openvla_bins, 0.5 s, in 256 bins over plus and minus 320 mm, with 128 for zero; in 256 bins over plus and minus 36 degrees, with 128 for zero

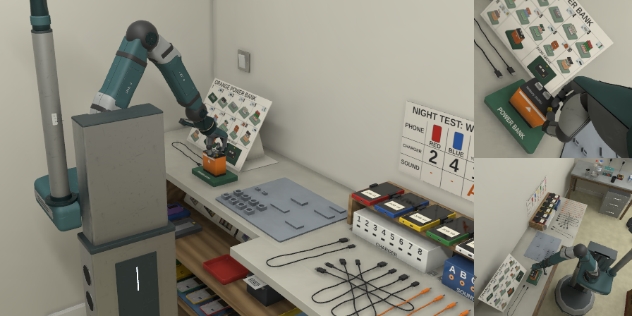R -72 -5 2289, 0 93 38, 71 -27 66, 5, tips 17 32 106, 18 60 107, 6 43 66. Base. Camera 960, 0 -93 -38

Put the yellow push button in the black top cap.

128 126 127 128 128 128 14 128 128 128 128 128 128 128 128 130 128 128 128
